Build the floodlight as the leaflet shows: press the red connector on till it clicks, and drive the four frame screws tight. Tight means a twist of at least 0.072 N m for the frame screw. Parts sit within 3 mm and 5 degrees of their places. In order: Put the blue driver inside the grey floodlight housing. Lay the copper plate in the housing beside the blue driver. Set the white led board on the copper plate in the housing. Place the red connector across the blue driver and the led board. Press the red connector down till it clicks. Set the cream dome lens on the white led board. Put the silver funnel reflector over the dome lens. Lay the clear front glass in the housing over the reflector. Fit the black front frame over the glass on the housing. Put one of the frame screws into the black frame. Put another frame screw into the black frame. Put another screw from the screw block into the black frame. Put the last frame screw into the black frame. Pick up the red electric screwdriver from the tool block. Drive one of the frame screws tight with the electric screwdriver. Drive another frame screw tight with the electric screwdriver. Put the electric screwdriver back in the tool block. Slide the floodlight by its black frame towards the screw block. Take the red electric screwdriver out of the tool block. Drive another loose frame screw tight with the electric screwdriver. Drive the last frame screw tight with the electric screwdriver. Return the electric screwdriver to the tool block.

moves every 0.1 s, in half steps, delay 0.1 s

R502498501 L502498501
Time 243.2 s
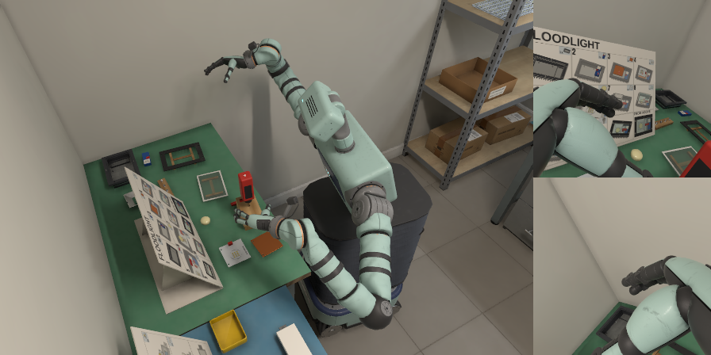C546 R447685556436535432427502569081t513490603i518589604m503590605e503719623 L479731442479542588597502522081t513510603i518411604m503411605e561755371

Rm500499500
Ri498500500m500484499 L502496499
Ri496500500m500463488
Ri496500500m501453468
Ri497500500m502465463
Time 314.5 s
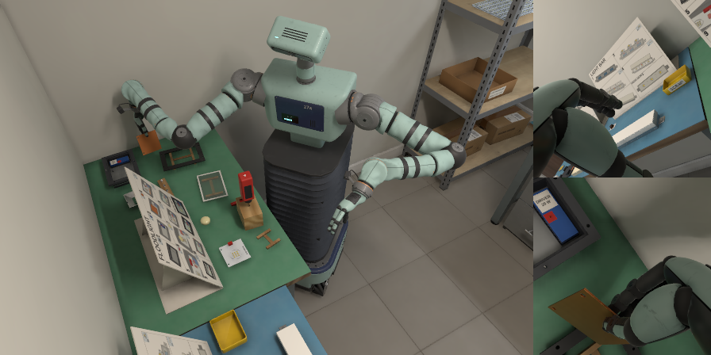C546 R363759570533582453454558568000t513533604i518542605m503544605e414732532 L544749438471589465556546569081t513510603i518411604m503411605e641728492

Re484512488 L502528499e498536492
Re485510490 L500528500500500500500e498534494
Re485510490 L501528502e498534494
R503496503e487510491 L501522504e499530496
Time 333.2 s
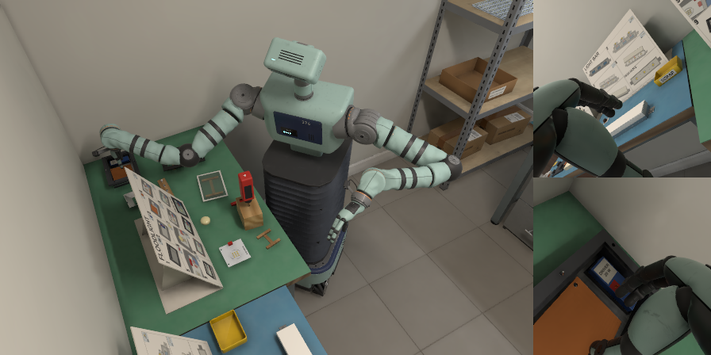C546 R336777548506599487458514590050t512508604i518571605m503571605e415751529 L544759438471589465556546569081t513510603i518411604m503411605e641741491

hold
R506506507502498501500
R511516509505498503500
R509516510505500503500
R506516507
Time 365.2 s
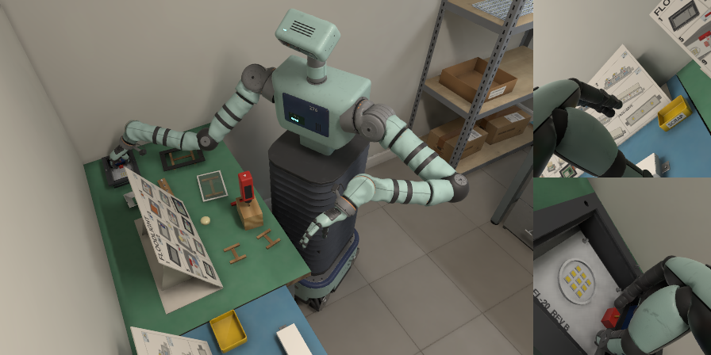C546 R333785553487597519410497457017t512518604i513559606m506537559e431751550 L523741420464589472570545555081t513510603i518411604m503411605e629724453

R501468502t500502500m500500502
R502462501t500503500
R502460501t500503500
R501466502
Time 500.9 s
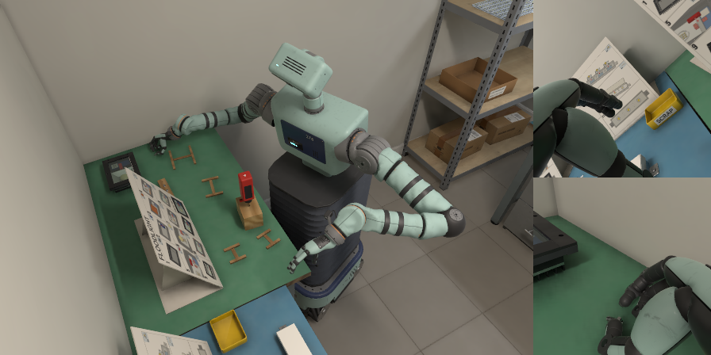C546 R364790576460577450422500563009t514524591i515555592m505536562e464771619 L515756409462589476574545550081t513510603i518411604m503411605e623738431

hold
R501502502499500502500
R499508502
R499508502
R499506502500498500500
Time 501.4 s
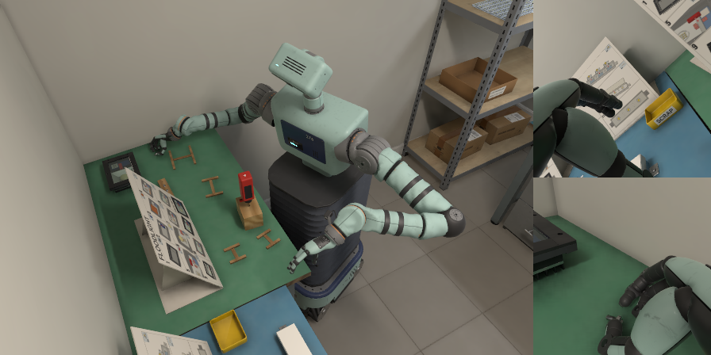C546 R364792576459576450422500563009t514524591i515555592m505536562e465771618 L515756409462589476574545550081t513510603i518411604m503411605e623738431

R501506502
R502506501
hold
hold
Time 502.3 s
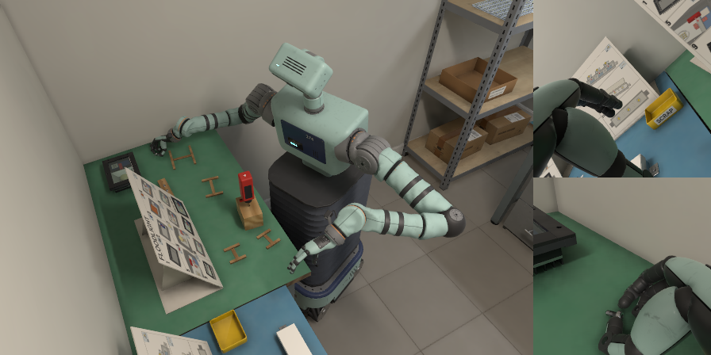C546 R364793576460576450422500562004t515527590i515551592m505536562e465772618 L515756409462589476574545550081t513510603i518411604m503411605e623738431

Ri501495500
Rt500502500i501495500
Rt500499500i500499499
Rt500501499i500498498m500500498
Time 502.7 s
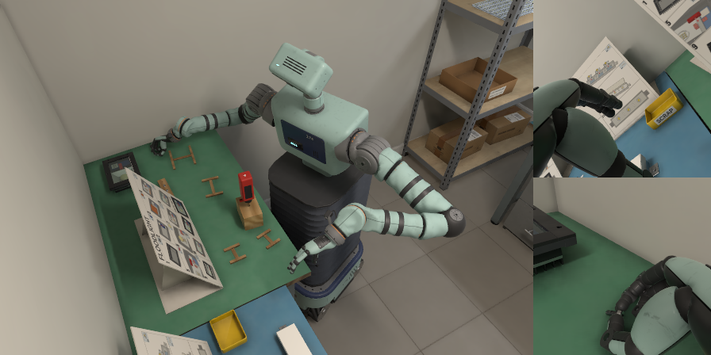C546 R364793576460576450422500562000t515529590i516547592m505536562e465772618 L515756409462589476574545550081t513510603i518411604m503411605e623738431

Rt500502498m500500497
Rt500504499i500496499
Rm500500497
Rt500503499
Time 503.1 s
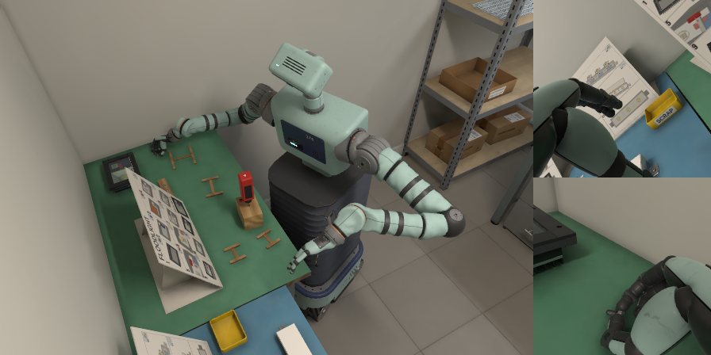C546 R363794576460576450422500562000t515529590i516547591m505537560e465772618 L515756409462589476574545550081t513510603i518411604m503411605e623738431

R502498501m500500497
R501494502i501496498
R500490500
R502484499t500502499i501497498m500501498
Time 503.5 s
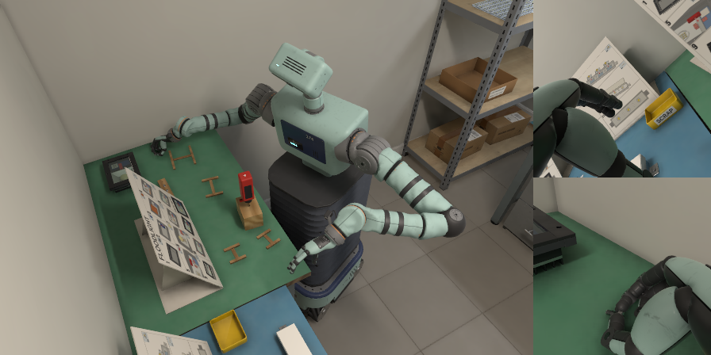C546 R363793576460577450422500562000t515530590i516546592m505537556e465771618 L515756409462589476574545550081t513510603i518411604m503411605e623738431

R502482501t500501500i500499500m500501499
R501478502m500500501
R501474502t500501500i500499500
R502480499t500503502i500499501m500499507
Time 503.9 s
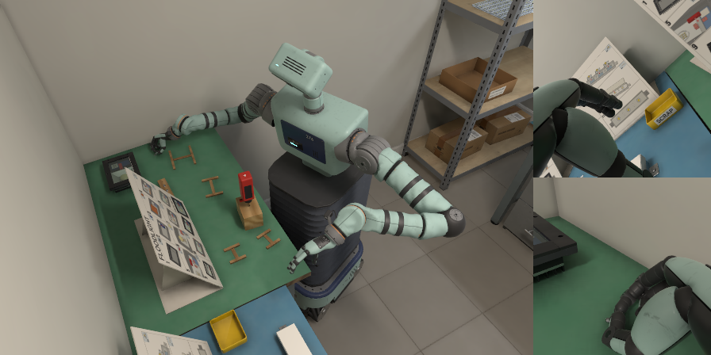C546 R363790576460577450422500562000t515531589i516544591m505537555e464771619 L515756409462589476574545550081t513510603i518411604m503411605e623738431

Rt500504501
hold
Rt500500499
R502498501505500496500t500498499i500501499
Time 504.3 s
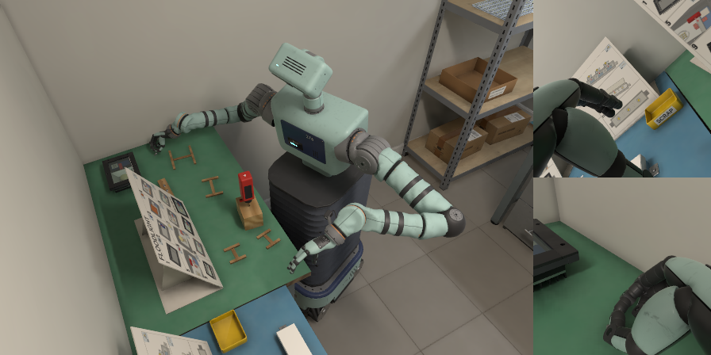C546 R364788576460576450422500562000t515534591i516544592m505536562e464770619 L515756409462589476574545550081t513510603i518411604m503411605e623737431

R504502501510500491500t499495500i499506500
R504504499515500487500t500492502i499510500
R502504499519500486500t500492500i499510500
R504504499519500486500i499506500
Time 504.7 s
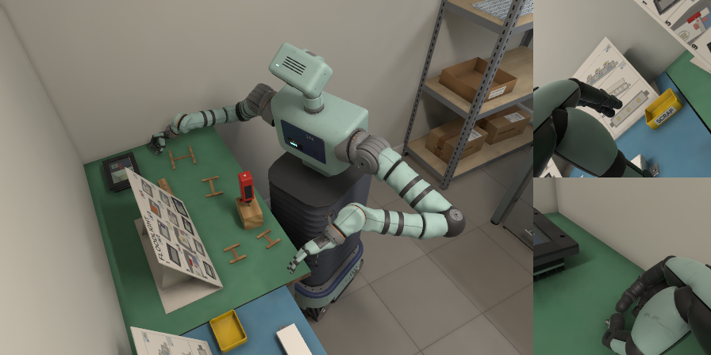C546 R364789576464582456422500562001t514529591i515549592m505536562e461769619 L515756409462589476574545550081t513510603i518411604m503411605e623738431

R504504499519500486500
R504504499517500487500t500499500
R504502499513500488500
hold
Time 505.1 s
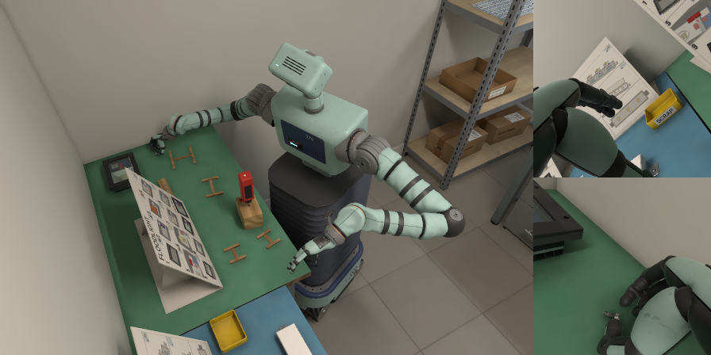C546 R365791576473591468422499562009t515524590i515555592m505536562e455767618 L515756409462589476574545550081t513510603i518411604m503411605e623738431

R502498501503500497500
R502498501502500499500
hold
R500498500
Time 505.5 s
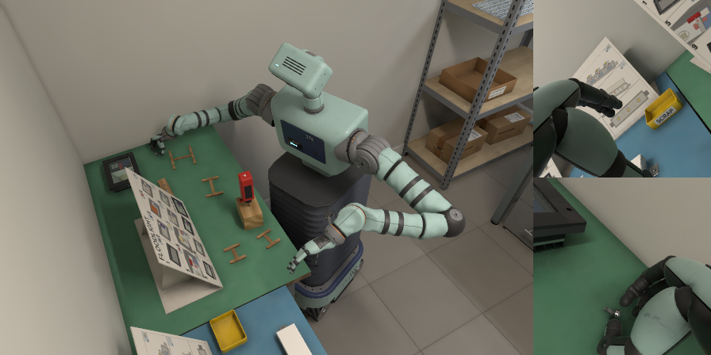C546 R365791576476593471422500562009t515524590i514555592m505536562e454766618 L515756409462589476574545550081t513510603i518411604m503411605e623737431

R499500502501500502500
R497502505504502505500
R495502506
R497502505501502504500
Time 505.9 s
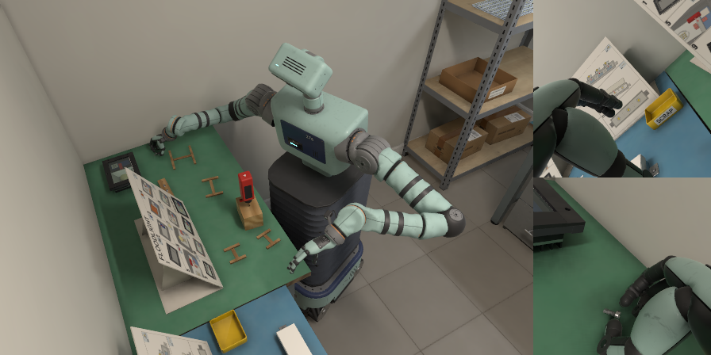C546 R364792577474593473422497563009t515524590i514555592m505536562e454766617 L515756409462589476574545550081t513510603i518411604m503411605e623737431

R499504502
R502506501
R502502501
hold
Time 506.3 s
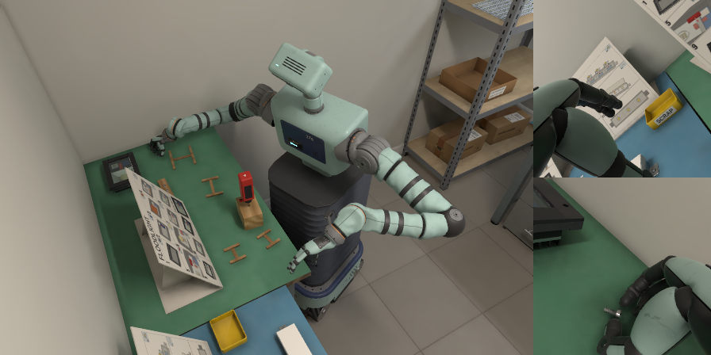C546 R364794577473592473423496564009t515524590i514555592m505536562e455767617 L515756409462589476574545550081t513510603i518411604m503411605e623737431

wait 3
R501500502t499503500i500497500
Rt500505500i501495500
Ri501495500
Ri501495500
Ri500495500
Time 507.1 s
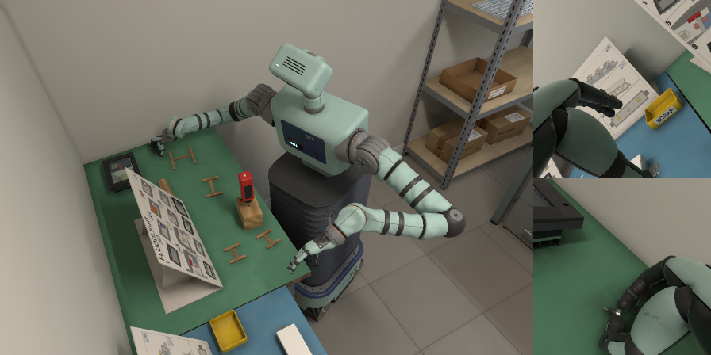C546 R364794577473592473423496564002t515528590i515549592m505536562e455767617 L515756409462589476574545550081t513510603i518411604m503411605e623738431

Ri500495500
Ri500499500
Rt500500499i501498498
Rt500501499i501498498m500500498
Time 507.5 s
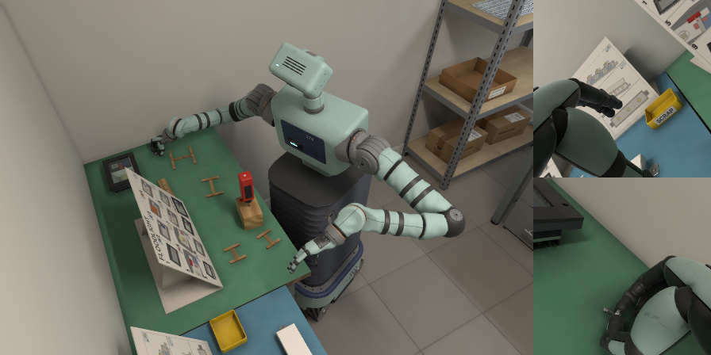C546 R364794577473592473423496564001t515528590i515547592m505536562e455767617 L515756409462589476574545550081t513510603i518411604m503411605e623738431

Rt500503499i501496498m500500497
Rt500502500i500497500
Ri500498500m500500497
hold
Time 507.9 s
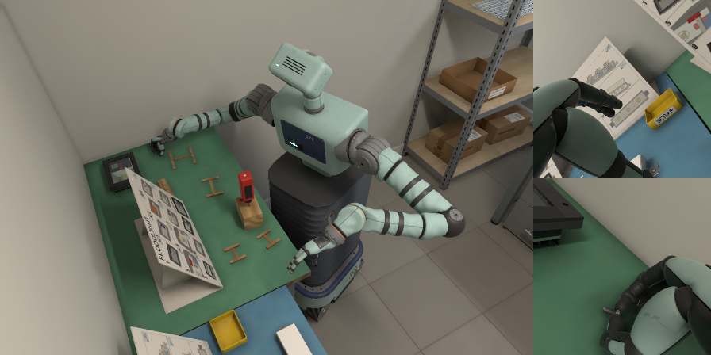C546 R364794577473592473423496564000t515529590i516546592m505536559e455767617 L515756409462589476574545550081t513510603i518411604m503411605e623738431

hold
hold
R502498499t500503499i500497498m500501499
R502496499
Rt499502499i500498499m500500499
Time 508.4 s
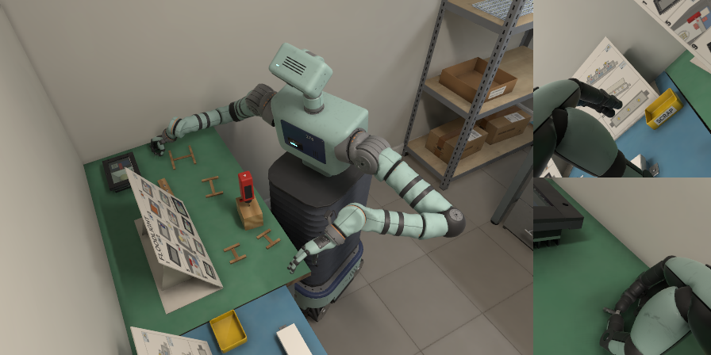C546 R364794577473592473423496564000t515529590i516546591m505537557e455767617 L515756409462589476574545550081t513510603i518411604m503411605e623738431

Rt500502499
R501496502
hold
R501496502m500500501
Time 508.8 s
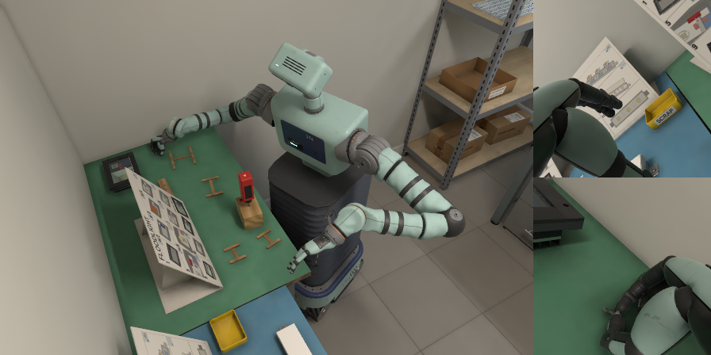C546 R364793577473592473423496564000t515529590i516546592m505537556e455767617 L515756409462589476574545550081t513510603i518411604m503411605e623738431

hold
R502494499
hold
hold
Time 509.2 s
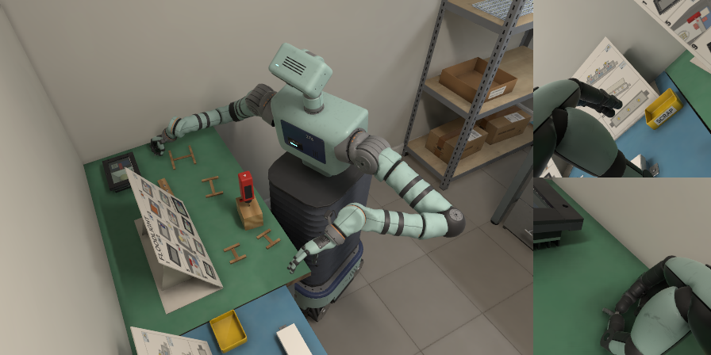C546 R364793577473592473423496564000t515529590i516546592m506537557e454767617 L515756409462589476574545550081t513510603i518411604m503411605e623737431

R501496502
R501494502
hold
R502494501
R502494499
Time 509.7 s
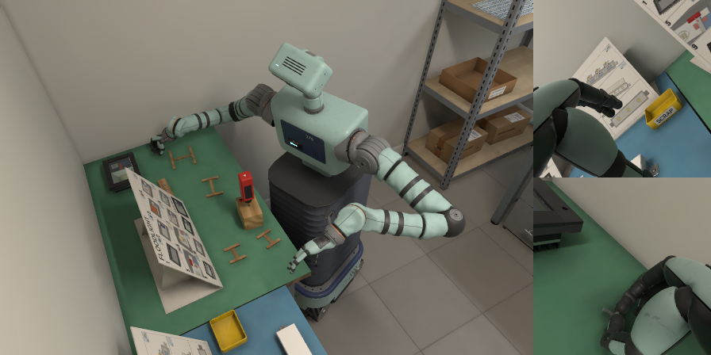C546 R364793577473592473423496564000t515529590i516546592m506537557e454767617 L515756409462589476574545550081t513510603i518411604m503411605e623737431

hold
hold
R501496502
hold
R502490501
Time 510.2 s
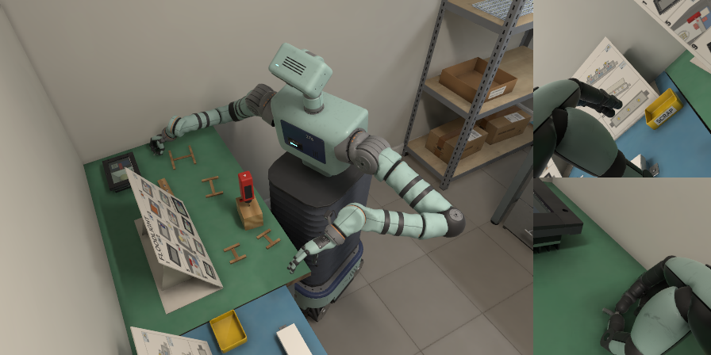C546 R364792577473592473423496564000t515529590i516546592m506537557e454767617 L515756409462589476574545550081t513510603i518411604m503411605e623737431

R502482501
R500480500502498499500
R498480501504496499500e487486506
R495480497506494500500e483480507
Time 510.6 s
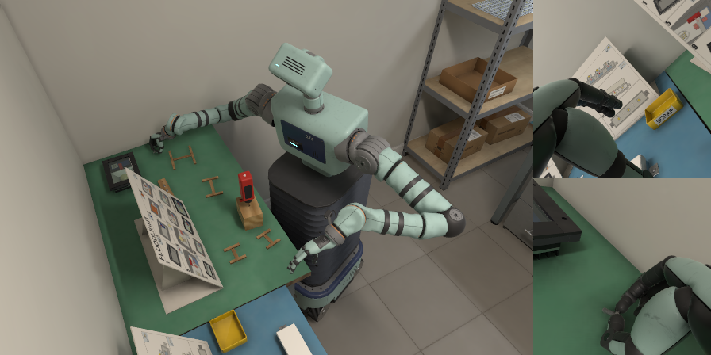C546 R364789577473593474422495563000t515529590i516546592m506537557e453766617 L515756409462589476574545550081t513510603i518411604m503411605e623737431

R491478497512488498500e480480504
R484474496518482499500e473474502
R481470493522478498500
R479466492524476497500
